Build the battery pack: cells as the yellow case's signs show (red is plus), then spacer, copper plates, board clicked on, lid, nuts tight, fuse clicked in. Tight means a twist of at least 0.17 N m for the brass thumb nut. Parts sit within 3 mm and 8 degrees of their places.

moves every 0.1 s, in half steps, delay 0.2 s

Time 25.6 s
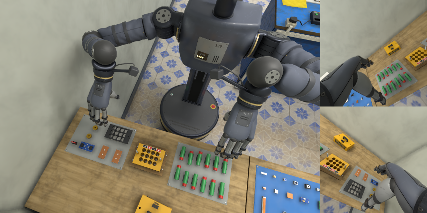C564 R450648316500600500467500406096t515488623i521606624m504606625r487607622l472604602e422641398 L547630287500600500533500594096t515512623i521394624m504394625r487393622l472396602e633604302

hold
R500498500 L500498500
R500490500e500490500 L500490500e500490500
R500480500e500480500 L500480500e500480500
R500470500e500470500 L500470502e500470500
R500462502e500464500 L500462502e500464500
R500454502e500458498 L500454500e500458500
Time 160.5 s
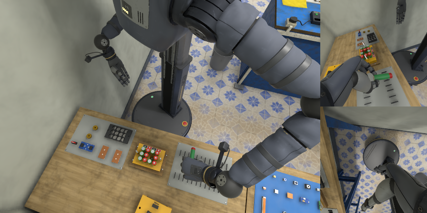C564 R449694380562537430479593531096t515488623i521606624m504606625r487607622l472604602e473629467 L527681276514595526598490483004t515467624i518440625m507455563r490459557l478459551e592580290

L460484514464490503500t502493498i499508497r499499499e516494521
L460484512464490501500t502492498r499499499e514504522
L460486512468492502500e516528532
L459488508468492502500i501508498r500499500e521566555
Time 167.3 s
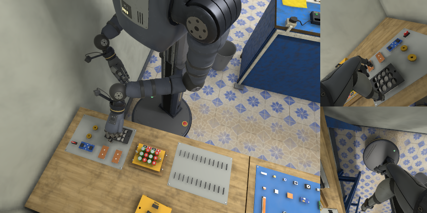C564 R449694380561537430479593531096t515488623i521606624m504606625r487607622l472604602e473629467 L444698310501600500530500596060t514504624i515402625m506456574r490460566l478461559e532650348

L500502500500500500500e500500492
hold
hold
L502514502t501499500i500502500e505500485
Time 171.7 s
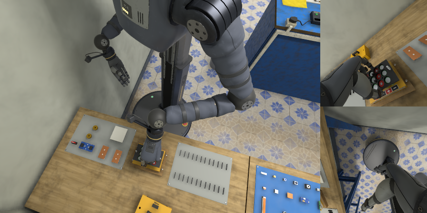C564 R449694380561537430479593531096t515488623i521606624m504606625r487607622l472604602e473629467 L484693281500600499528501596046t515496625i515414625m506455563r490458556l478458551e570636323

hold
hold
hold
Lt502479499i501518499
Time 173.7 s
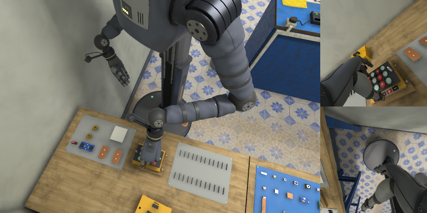C564 R449694380561537430479593531096t515488623i521606624m504606625r487607622l472604602e473629467 L483688281500600500530500596050t515498624i515411623m506456574r490460566l478461559e570636320

L418494499500554500500t501490486i501510490
L416500500500560500500t501489491i501503497
L419502501502560500500t500497497i501504499
L419506501502560502500t500497500i500501500
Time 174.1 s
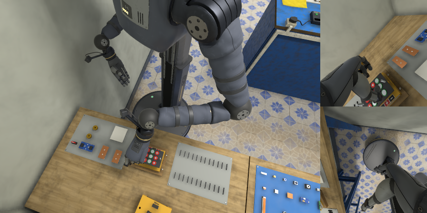C564 R448694380561537430479593531096t515488623i521606624m504606625r487607622l472604602e473629467 L467685282500600499560500580028t516484608i516425608m506456574r490460566l478461559e562636309

L417512502500560502500t499499500i500503500r500500499
L416518500500560502500t500499500r500501500
L418524499500560502500r500501500
L423530501502560502500t501496499i501505499m500500498r500500498l501500498
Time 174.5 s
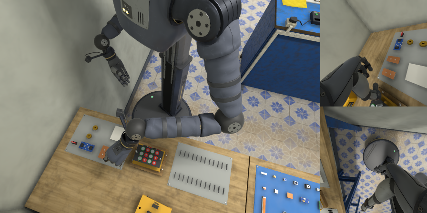C564 R449694380561537430479593531096t515488623i521606624m504606625r487607622l472604602e473629467 L450686282501600500588500547022t516479607i517428607m506456574r490460566l478461559e550634297

L427538502502560500500t500498500i500499500m500500501r500499500l501500500
L435548500500558500500i500498500m500500501l500500501
L445558500500556502500
L463562499500550502500t500501500r500500501
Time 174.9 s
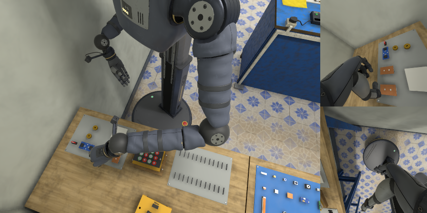C564 R449694380561537430479593531096t515488623i521606624m504606625r487607622l472604602e473629467 L434693282501600500600499505019t517477606i517430607m506456574r490460565l479461559e533630287

L482558499500540502500
L494538501500522502500
L500518500
hold
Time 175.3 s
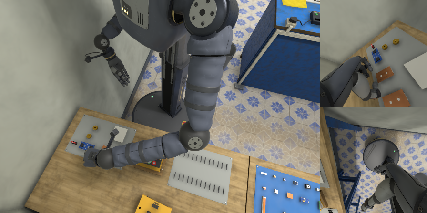C564 R448694380561537430479593531096t515488623i521606624m504606625r487607622l472604602e473629467 L427706282501600500596499472020t516478606i517428607m506456574r490460566l478461560e522629286

L502502502500500500500
hold
L500500500
L500502500
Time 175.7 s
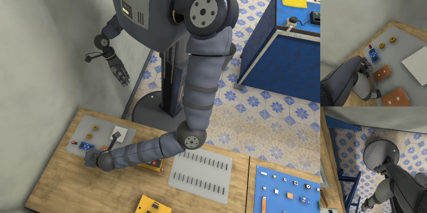C564 R449694380561537430479593531096t515488623i521606624m504606625r487607622l472604602e473629467 L427707282500600500596500471021t516478606i517428607m506456574r490460566l478461560e521629287

L500508500
L500516500
L500516500
L498512500
L498506500
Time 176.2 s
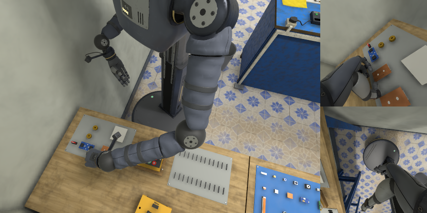C564 R449694380561537430479593531096t515488623i521606624m504606625r487607622l472604602e473629467 L427709282500600500596500471021t516478606i517428607m506456574r490460566l478461560e520630288

L500502500
hold
hold
Lt501495500i500505500
hold
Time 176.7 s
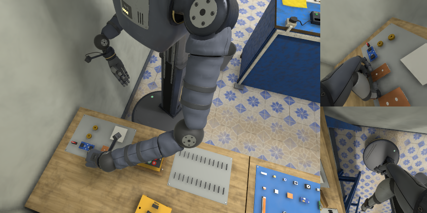C564 R449694380561537430479593531096t515488623i521606624m504606625r487607622l472604602e473629467 L427710282500600500596500471021t516478606i517428607m506456574r490460566l478461560e520630288

Li501505500
Lt500502500i500501500
Lt500498499i501503499m500500498r500500498l501500499
Lm500500497r500500497l501500497
Lt500496499i500504499m500500497r500500497
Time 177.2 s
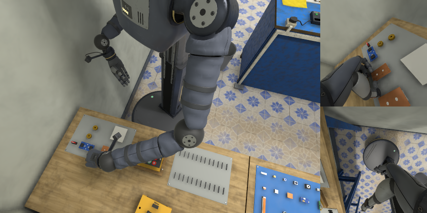C564 R449694380561537430479593531096t515488623i521606624m504606625r487607622l472604602e473629467 L427710282500600500596500471016t517475606i517432607m506456574r490460566l479461560e520630288

Li500504499m500500497r500500497l500500498
Lm500500497l500499498
L500500500r500499498
L500494500
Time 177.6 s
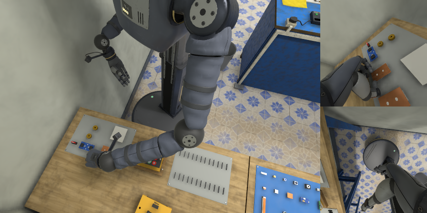C564 R449694380561537430479593531096t515488623i521606624m504606625r487607622l472604602e473629467 L427710282500600500596500471015t517474606i517433607m506456570r490460562l479461556e520630288

L500480500
L510458498
L526434497
L553424492
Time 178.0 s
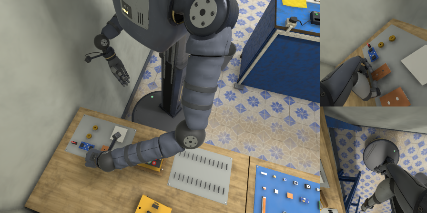C564 R448694380561537430479593531096t515488623i521606624m504606625r487607622l472604602e473629467 L428706282500600500596500471015t517474606i517433608m506456569r490459561l479460555e523629286

L581428489e595458465
L605440486
L617454486
L624468487
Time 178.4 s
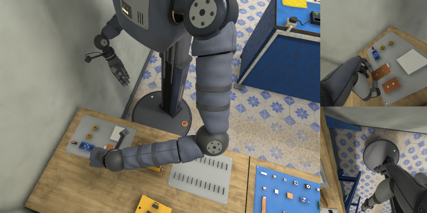C564 R449694380562537430479593531096t515488623i521606624m504606625r487607622l472604602e473629467 L443691280500600499596500471015t517474606i517433608m506456569r490459561l479460555e541621280

L625478484
L625490484
L625502484
L608516488
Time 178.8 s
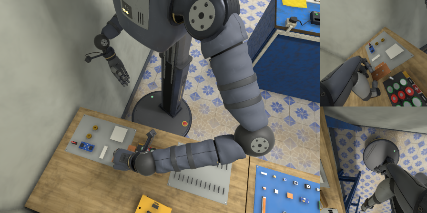C564 R449694380562537430479593531096t515488623i521606624m504606625r487607622l472604602e472629467 L470686276500600500596500471015t517474606i517433608m506456569r490459561l479460555e565608279

L577532489
L544534494
L518522497
L504510499
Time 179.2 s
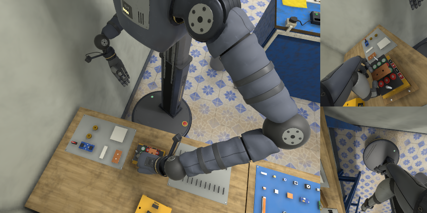C564 R449694380561537430479593531096t515488623i521606624m504606625r487607622l472604602e473629467 L488691274500600500596500471015t517474606i517433608m506456569r490459561l479460555e574601282

hold
hold
hold
L498504500
L496510501500502500500
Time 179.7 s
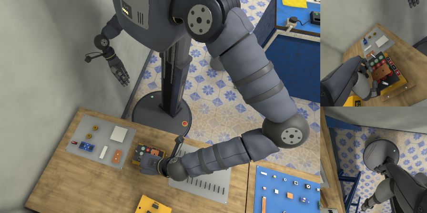C564 R449694380561537430479593531096t515488623i521606624m504606625r487607622l472604602e473629467 L488692274500600500596500471015t517474606i517433608m506456569r490459561l479460555e574601282

L496510501
L498508500
L500508500
hold
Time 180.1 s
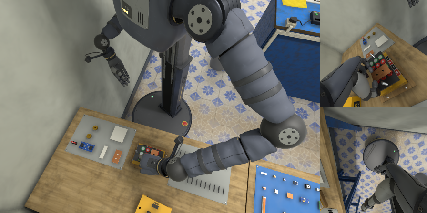C564 R449694380561537430479593531096t515488623i521606624m504606625r487607622l472604602e473629467 L487694274500600500595500470015t517474606i517433608m506456569r490459561l479460555e573603282

L500504500
L500504500
hold
hold
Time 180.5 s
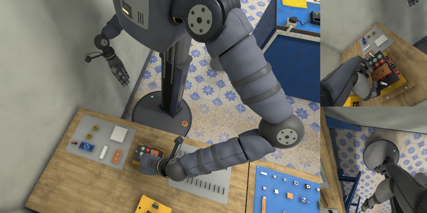C564 R449694380561537430479593531096t515488623i521606624m504606625r487607622l472604602e473629467 L487695274500600500596500470015t517474606i517433608m506456569r490459561l479460555e573604282

Li501503499
Lt500499500i500501500
Lt500501500i500499500
Lt500503500i500498500
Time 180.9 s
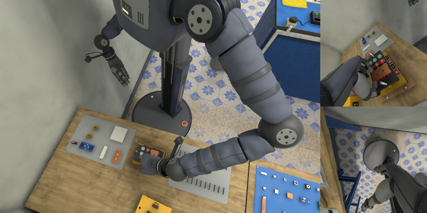C564 R449694380561537430479593531096t515488623i521606624m504606625r487607622l472604602e473629467 L487695274500600500596500470015t517474607i517433607m506456569r490459561l479460555e573604282

Lt500504500i500496500
Li499497500
hold
Li499499500
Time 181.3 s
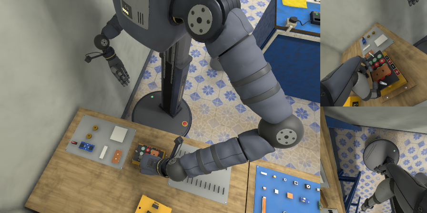C564 R449694380561537430479593531096t515488623i521606624m504606625r487607622l472604602e473629467 L487695274500600500596500470020t517478607i517430607m506456569r490459561l479460555e573604282

hold
Li500499501
L498494500
L488476500
L468460502m500500502r500500501l500500501
L429466503m500500503r500500502l500500502
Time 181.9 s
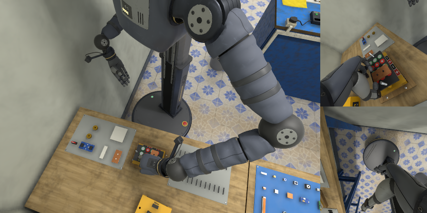C564 R449694380561537430479593531096t515488623i521606624m504606625r487607622l472604602e473629467 L486693274500600500595500470021t517478607i517429608m506456569r490459561l479460555e573603282

L392484509m500500504r500501503
L371504508m500500503r500501503l500500502e406562485
L371518506t500499500m500500502r500500502
L381542506r500500502
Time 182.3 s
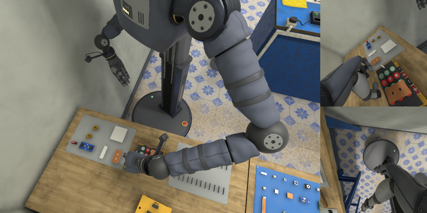C564 R449694380561537430479593531096t515488623i521606624m504606625r487607622l472604602e473629467 L467689276500600500596500470021t517478607i517429608m506456573r490460564l478460558e561611279

L398562509m500500501l500501501
L432570507
L466566502498498500500
L492546500l501500501
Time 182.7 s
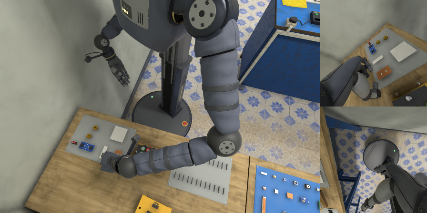C564 R448694380561537430479593531096t515488623i521606624m504606625r487607622l472604602e473629467 L444702277501600501596500470020t517478607i517429608m506456574r490460566l478461559e539623282

L500522500
L502506500
hold
hold
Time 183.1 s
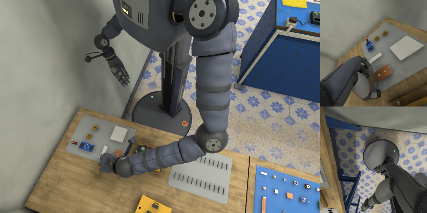C564 R449694380561537430479593531096t515488623i521606624m504606625r487607622l472604602e473629467 L444707277500600500596500471020t517477607i517429608m506456574r490460566l479461560e536626284

L500508500
L502516500
L502518500
L500512500
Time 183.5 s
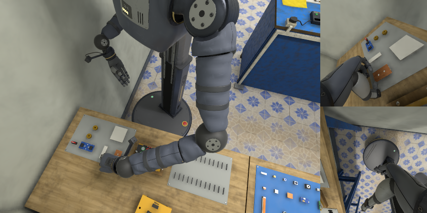C564 R449694380561537430479593531096t515488623i521606624m504606625r487607622l472604602e473629467 L444709277500600500596500471020t517477607i517429608m506456574r490460566l479461560e536627284

L500506500
L500502500
hold
hold
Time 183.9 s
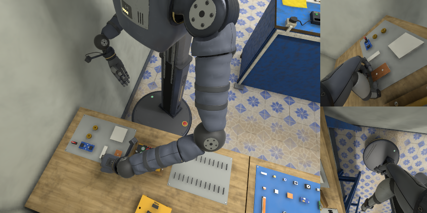C564 R449694380561537430479593531096t515488623i521606624m504606625r487607622l472604602e473629467 L444710277500600500596500471020t517477607i517429608m506456574r490460566l479461560e535627285

Lt500496500i500505500
Lt500495500
Li501505500
Lt500500499i500502499
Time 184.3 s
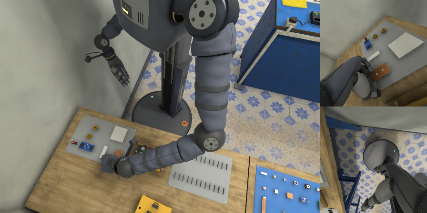C564 R449694380561537430479593531096t515488623i521606624m504606625r487607622l472604602e473629467 L444710277500600500596500471016t517475607i517432608m506456574r490460566l479461560e535627285

Lt501498498i501504498m500500498r500500498l500500498
Lm500500497r500500497
Lt501496499i501504498m500500497r500500497l500500497
Lt500497499i500504499m500500497r500500497
Lm500500497r500499498l500499498
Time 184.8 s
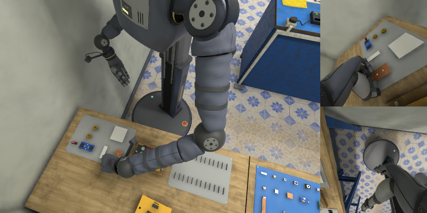C564 R449694380561537430479593531096t515488623i521606624m504606625r487607622l472604602e473629467 L444710277500600500596500471015t517474606i518433607m506456571r490460564l479461558e535627285

L500500500t500497499r500499498
L500498500
L500490500
L500478500
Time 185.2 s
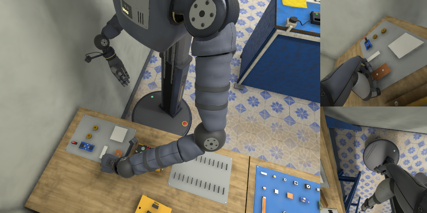C564 R449694380561537430479593531096t515488623i521606624m504606625r487607622l472604602e473629467 L444710277500600500596500471014t517474606i517433608m506456569r490459561l479460556e535627285

L504456499
L512438500
L535424499
L557420501
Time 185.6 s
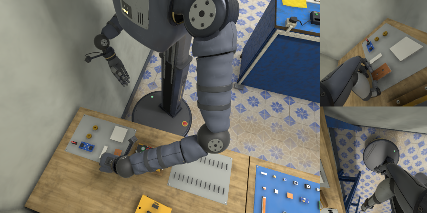C564 R449694380561537430479593531096t515488623i521606624m504606625r487607622l472604602e473629467 L445702277500600500596500471014t517474606i517433608m506456568r490459561l479460556e539624282

L580432501
L594448500
L602474501
L600496501
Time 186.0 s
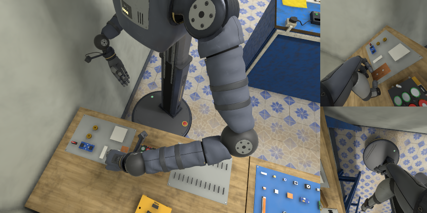C564 R449694380562537430479593531096t515488623i521606624m504606625r487607622l472604602e472629467 L463686277500600499596500471014t517474606i517433608m506456568r490459561l479460555e557613279

L574522502
L543536500
L516530501
L504516499
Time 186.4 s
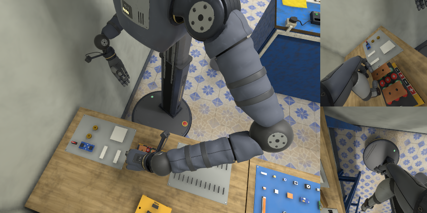C564 R449694380561537430479593531096t515488623i521606624m504606625r487607622l472604602e472629467 L477691277500600500596500471014t517474606i517433608m506456568r490459561l479460555e568607281

hold
L500502500
hold
hold
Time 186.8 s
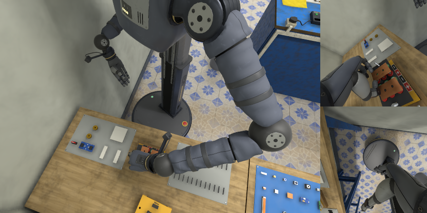C564 R449694380561537430479593531096t515488623i521606624m504606625r487607622l472604602e473629467 L477692277500600500596500471014t517474606i517433608m506456568r490459561l479460555e568607281

L498504500500504502500
L496510501500506502500e491502496
L498512500
L500508498500502500500
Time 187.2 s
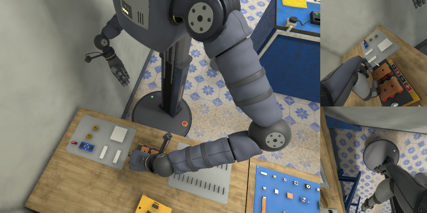C564 R449694380561537430479593531096t515488623i521606624m504606625r487607622l472604602e473629467 L477693277499600500595501469014t517474606i517433608m506456568r490459561l479460555e567608281

L502508500
L500506500
L500504502
L500504500
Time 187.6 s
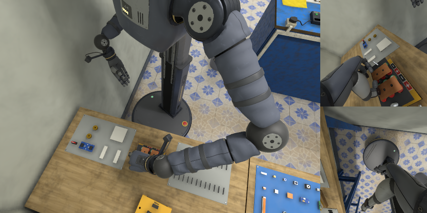C564 R449694380561537430479593531096t515488623i521606624m504606625r487607622l472604602e473629467 L477695277499600500595501468014t517474606i517433608m506456568r490459561l479460555e567609281

L500502500
hold
hold
hold
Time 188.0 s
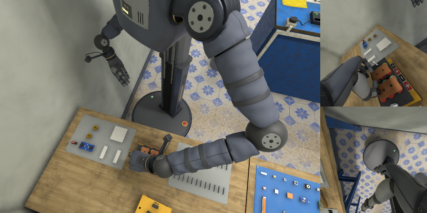C564 R449694380561537430479593531096t515488623i521606624m504606625r487607622l472604602e473629467 L477695277499600500595501468014t517474606i517433608m506456568r490459561l479460555e567609281

Li501503499
Lt500499500i500501500
Lt500501500i500499500
Lt500503500i500498500
Lt500504500i500496500
Lt499504500i499496500
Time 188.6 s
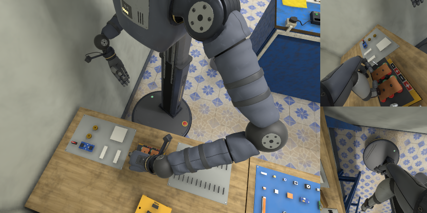C564 R449694380561537430479593531096t515488623i521606624m504606625r487607622l472604602e473629467 L477695277499600500595501468016t517475606i517432607m506456568r490459561l479460555e567609281

Lt499503500i499496500
Lt499503500
hold
L500500500
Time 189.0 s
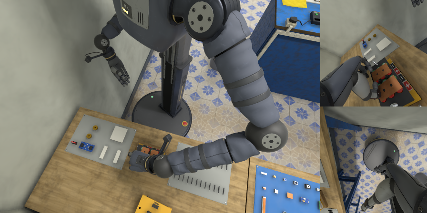C564 R449694380561537430479593531096t515488623i521606624m504606625r487607622l472604602e473629467 L477695277499600500595501468021t517478606i517428607m506456568r490459561l479460555e567609281

L500496500t500501501
L500476500t501501501
L496456501500498500500t501500500m500500501r500500501l500500501
L469454508500488500500t500499500m500500503r500500502l500500502
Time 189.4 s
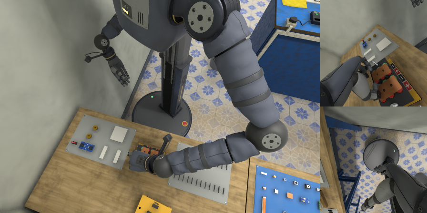C564 R449694380561537430479593531096t515488623i521606624m504606625r487607622l472604602e473629467 L477693277500600500595501468023t516480607i517427607m506456568r490459561l479460555e567608281

L438466516500474500500m500500504r500501503l500501503
L415480522500460500500m500500504r500501503
L405490524500448500500r500500502
L401496527500442502500r500500502l500500501
